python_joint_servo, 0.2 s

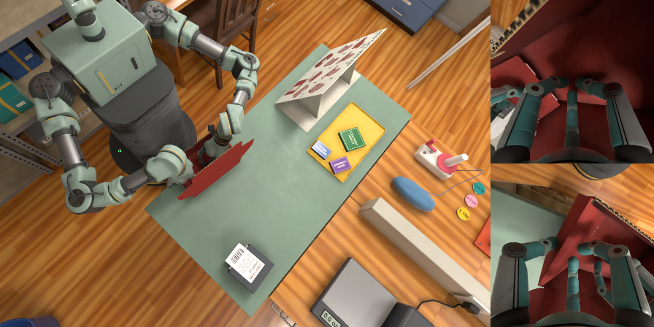R joints 84 27 -70 100 -137 128 122, 497 -97 912, 1 10 -100, 11 99 10, 27, tips 0 -32 144, 14 10 139, -14 10 139. L joints 78 25 -72 94 -116 93 127, 518 -1 883, 0 -48 -88, 2 88 -48, 15, tips 0 15 146, 14 -7 147, -14 -8 146. Torso joints 268. Base. Camera 762 -199 1919, -13 28 -95, 73 68 10
right.servo_j([1.460, 0.479, -1.223, 1.739, -2.397, 2.232, 2.128])
right.gripper.move(0.027)
right.move_thumb(0.000, -0.032, 0.144)
right.move_index(0.014, 0.010, 0.139)
right.move_middle(-0.014, 0.010, 0.139)
left.servo_j([1.362, 0.444, -1.249, 1.644, -2.032, 1.620, 2.220])
left.gripper.move(0.015)
left.move_thumb(0.000, 0.015, 0.146)
left.move_index(0.014, -0.007, 0.147)
left.move_middle(-0.014, -0.008, 0.146)
torso.move(0.268)
base.move(0.000, 0.000, 0.000)

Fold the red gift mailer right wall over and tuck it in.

right.servo_j([1.521, 0.412, -1.355, 1.687, -2.441, 2.290, 2.115])
right.gripper.move(0.000)
right.move_thumb(0.000, -0.014, 0.139)
right.move_index(0.006, 0.004, 0.136)
right.move_middle(-0.006, 0.003, 0.136)
left.servo_j([1.350, 0.442, -1.255, 1.635, -2.034, 1.615, 2.214])
left.gripper.move(0.028)
left.move_thumb(0.000, 0.034, 0.152)
left.move_index(0.014, -0.008, 0.147)
left.move_middle(-0.014, -0.008, 0.147)
